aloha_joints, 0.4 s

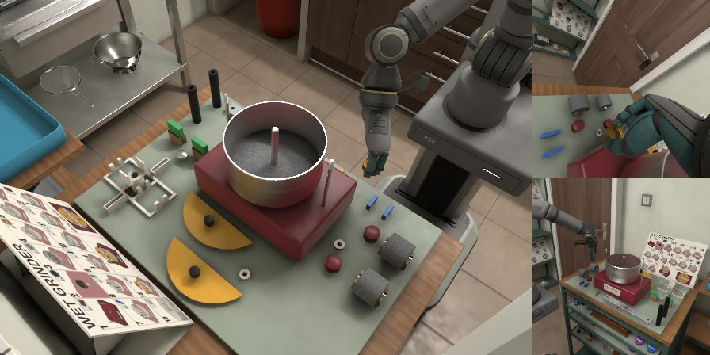R joints 2 4 -23 117 47 48 -86, 449 -70 199, 1 1 -100, 85 53 1, 21, tips 13 17 105, 18 50 106, 4 51 106. Torso joints 533. Base. Camera 950 93 828, -45 -38 -81, -65 76 0
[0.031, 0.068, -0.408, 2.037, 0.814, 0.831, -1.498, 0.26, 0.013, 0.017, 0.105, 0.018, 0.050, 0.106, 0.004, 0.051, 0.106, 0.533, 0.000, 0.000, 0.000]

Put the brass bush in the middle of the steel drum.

[0.096, 0.145, -0.495, 1.768, 0.649, 0.840, -1.059, 0.08, 0.013, 0.029, 0.102, 0.017, 0.042, 0.103, 0.004, 0.046, 0.104, 0.533, 0.000, 0.000, 0.000]
